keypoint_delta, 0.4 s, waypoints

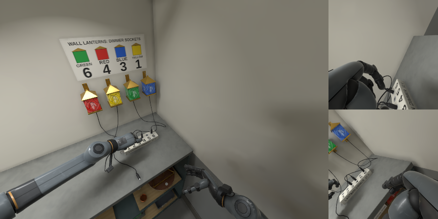R 100 567 251, -93 34 14, 24 26 94, 96, tips 17 -13 122, 29 106 123, 6 107 125, -18 107 121. L -175 569 448, 8 79 60, -85 37 -37, 18, tips 17 -23 108, 26 -70 109, 6 -43 74, -13 -40 66. Base. Camera 678, 0 59 80, 100 0 0

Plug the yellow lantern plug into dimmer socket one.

R501500500 L508494485511535405505545422t500500500i500500500m500500499r500500500 B500500500
